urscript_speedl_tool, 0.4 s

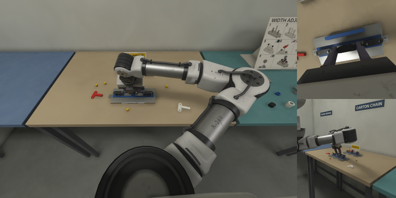R -83 457 421, -1 94 33, 100 1 1, 56. Camera 505, 0 78 62, 100 0 0

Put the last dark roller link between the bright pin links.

speedl(in_tool([-0.008, -0.001, 0.022, 0.00, 0.00, 0.00]), a=5)
rq_move(148)
